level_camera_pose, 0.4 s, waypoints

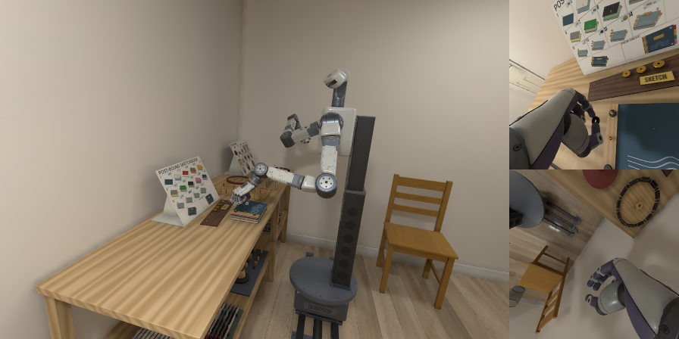R 470 255 2108, 90 35 -26, -25 91 34, 13, tips 15 33 124, 24 61 125, 7 61 125, -10 40 66, -21 39 59. L -49 509 1207, -1 100 0, 96 1 30, 5, tips 18 -32 107, 18 -59 108, 7 -44 63, -10 -43 56, -22 -42 51. Base. Camera 590, 1 25 97, 100 -5 0
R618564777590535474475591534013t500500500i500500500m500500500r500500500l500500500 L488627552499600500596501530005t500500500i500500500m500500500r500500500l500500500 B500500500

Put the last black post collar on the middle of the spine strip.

Rt500499500 L495629554500600500596500530000t500496497i501506497
